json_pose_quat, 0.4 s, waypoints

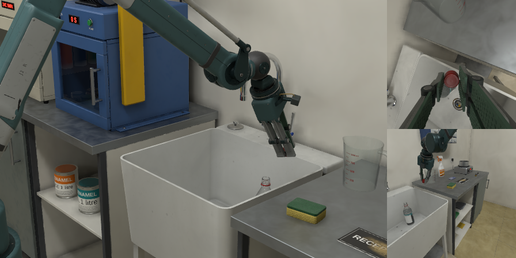R 831 544 441, 36 23 -91, -36 -86 -36, 33. Camera 654 -1242 1128, -6 94 -34, 100 7 0
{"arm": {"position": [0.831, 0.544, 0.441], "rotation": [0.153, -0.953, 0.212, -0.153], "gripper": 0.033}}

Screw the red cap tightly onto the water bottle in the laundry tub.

{"arm": {"position": [0.783, 0.627, 0.412], "rotation": [0.131, -0.978, -0.008, -0.161], "gripper": 0.023}}
